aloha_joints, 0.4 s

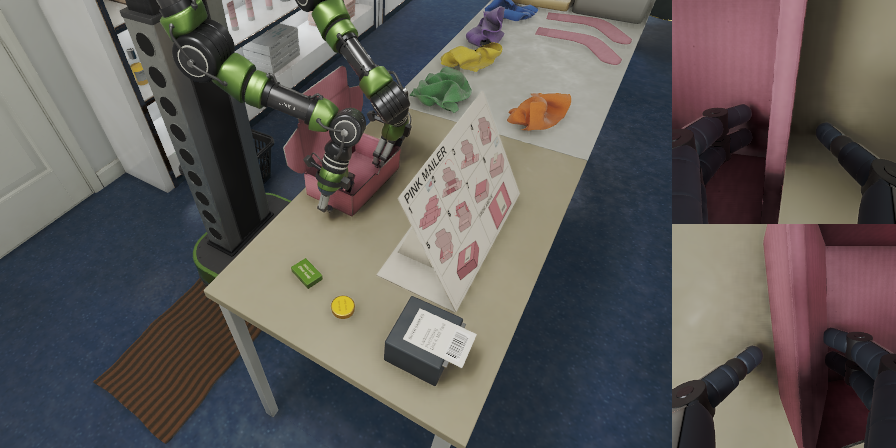R joints -15 11 60 -21 -89 -73, 448 -121 792, -17 26 -95, 6 96 26, 53, tips 0 -28 146, 12 41 146, -12 43 147. L joints -22 22 41 -32 -85 -65, 481 106 780, -15 -4 -99, 5 100 -5, 56, tips 0 37 146, 12 -36 146, -12 -35 146. Torso joints 783. Base. Camera 935 -807 1597, -40 56 -73, 84 54 -5
[-0.384, 0.387, 0.713, -0.564, -1.480, -1.133, 0.44, 0.000, 0.037, 0.146, 0.012, -0.036, 0.146, -0.012, -0.035, 0.146, -0.261, 0.199, 1.053, -0.369, -1.548, -1.267, 0.42, 0.000, -0.028, 0.146, 0.012, 0.041, 0.146, -0.012, 0.043, 0.147, 0.783, 0.000, 0.000, 0.000]

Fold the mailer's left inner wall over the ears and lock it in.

[-0.386, 0.418, 0.629, -0.575, -1.461, -1.101, 0.42, 0.000, 0.039, 0.146, 0.012, -0.036, 0.146, -0.012, -0.027, 0.147, -0.286, 0.236, 0.981, -0.404, -1.562, -1.227, 0.34, 0.000, -0.018, 0.146, 0.012, 0.041, 0.147, -0.012, 0.042, 0.147, 0.782, 0.000, 0.000, 0.000]
